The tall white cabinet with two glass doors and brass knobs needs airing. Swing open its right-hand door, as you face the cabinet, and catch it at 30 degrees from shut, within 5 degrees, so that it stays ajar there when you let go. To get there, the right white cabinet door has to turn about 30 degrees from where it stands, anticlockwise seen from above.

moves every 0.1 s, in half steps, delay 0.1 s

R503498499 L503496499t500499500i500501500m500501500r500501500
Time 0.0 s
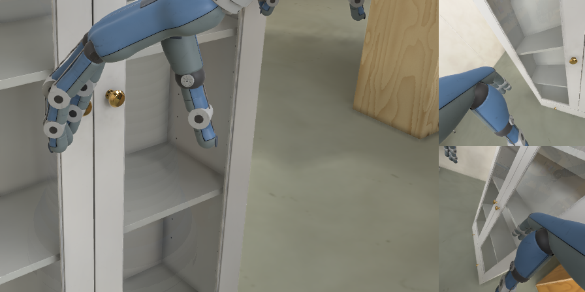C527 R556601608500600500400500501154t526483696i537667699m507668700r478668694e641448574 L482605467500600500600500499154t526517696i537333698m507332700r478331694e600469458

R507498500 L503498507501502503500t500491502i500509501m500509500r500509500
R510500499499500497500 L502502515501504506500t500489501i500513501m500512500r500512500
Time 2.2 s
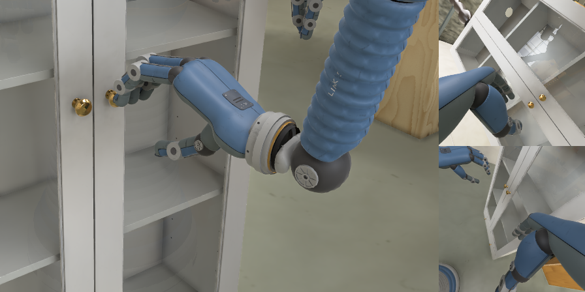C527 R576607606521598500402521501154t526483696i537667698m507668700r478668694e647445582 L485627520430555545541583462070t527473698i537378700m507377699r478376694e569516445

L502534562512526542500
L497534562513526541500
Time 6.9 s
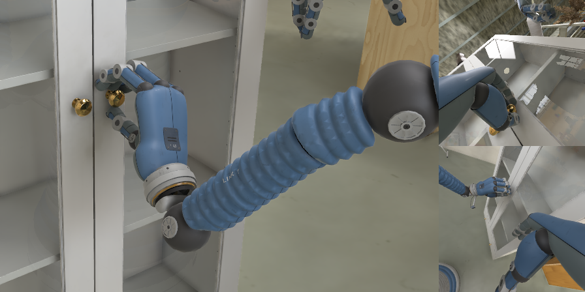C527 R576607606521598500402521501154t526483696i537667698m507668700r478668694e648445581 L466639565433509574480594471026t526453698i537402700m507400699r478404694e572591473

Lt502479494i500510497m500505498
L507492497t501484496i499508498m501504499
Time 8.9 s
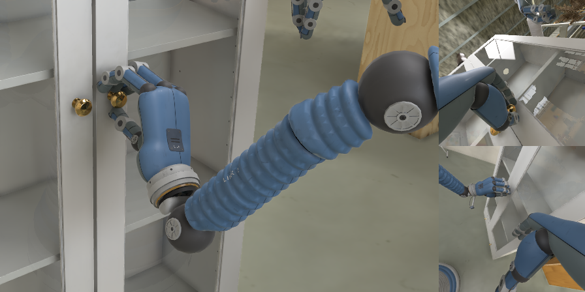C527 R576607606521598500402521501154t526483696i537667698m507668700r478668694e648445581 L468639563432509573481594471024t527452698i537403699m507401699r478405694e571587472

L558492458501492503500
L571492450501490503500
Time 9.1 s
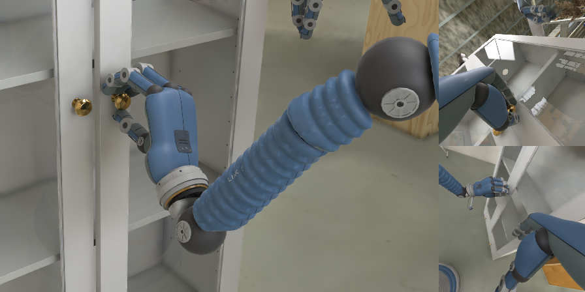C527 R576607606521598500402521501154t526483696i537667698m507668700r478668694e648445581 L470639561430509571482594470024t526452698i537404699m507401699r478405694e569582471

L580492446501488503500
L587492446500486500500
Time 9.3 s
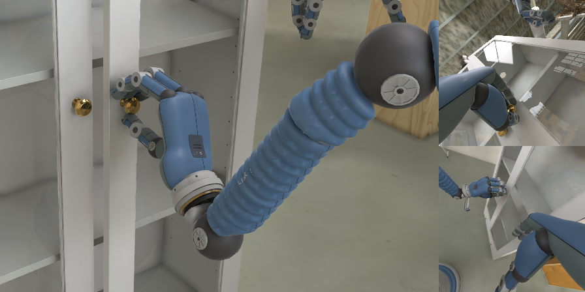C527 R576607606521598500402521501154t526483696i537667698m507668700r478668694e648445581 L476639557427509568483594469024t527452698i537404699m507401699r478405694e567577469

L591490448500486500500
L593490452500488500500
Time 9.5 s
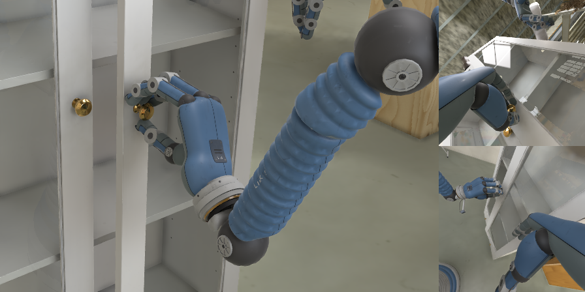C527 R576607606521598500402521501154t526483696i537667698m507668700r478668694e648445581 L483639552424509564485594468023t527452698i537404699m507401699r478405694e565571466

L593492456501488503500
L593492459501488503500
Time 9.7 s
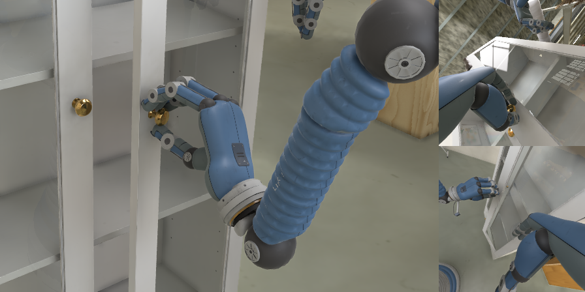C527 R576607606521598500402521501154t526483696i537667698m507668700r478668694e648445581 L490639548421510560487594467023t527452698i537404699m507401699r478405694e565566464

L592492465502488504500
L586492471502490504500
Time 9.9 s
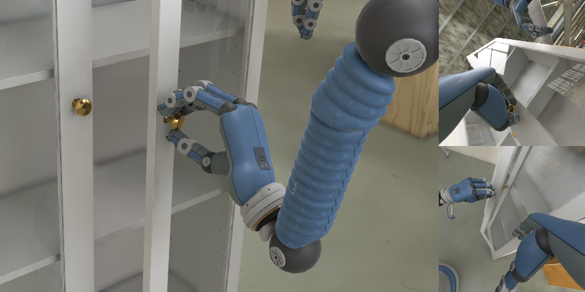C527 R576607606521598500402521501154t526483696i537667698m507668700r478668694e647445581 L497639544418510556489593466023t527452698i537404699m507401699r478405694e564564463

L576492476502492504500
L561492481501494503500
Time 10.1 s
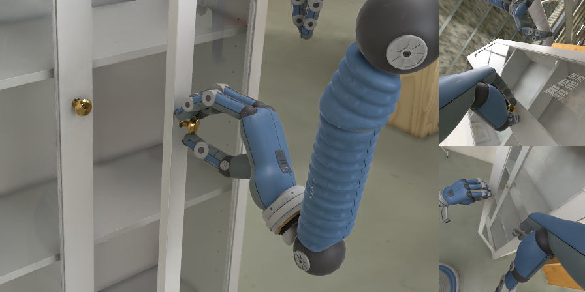C527 R576607606521598500402521501154t526483696i537667698m507668700r478668694e647445581 L504639542416510553490594466023t527452698i537404699m507402699r478405694e564563462

L548492487501496503500
L533492492502498501500
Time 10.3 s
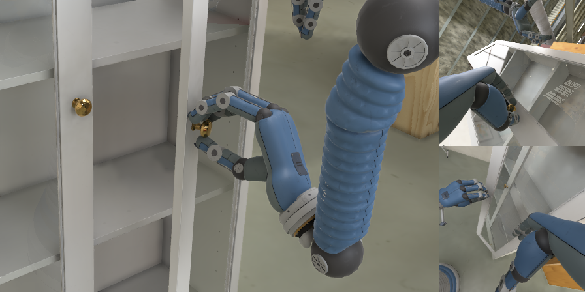C527 R576607606521598500402521501154t526483696i537667698m507668700r478668694e647445581 L509639540414510551490593466023t527452698i537404699m507402699r478405694e564562462

L520492494
L511492497502500501500
